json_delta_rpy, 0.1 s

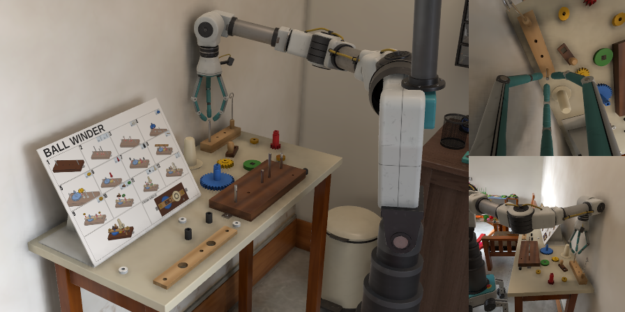R 614 -487 116, 0 0 -100, -35 94 0, 21, tips 0 -17 199, 15 9 200, -15 8 199. Base. Camera 63 1324 869, 23 -88 -43, -97 -25 1

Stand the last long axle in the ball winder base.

{"arm": {"position": {"x": 0.8, "y": -0.4, "z": -11.0}}}
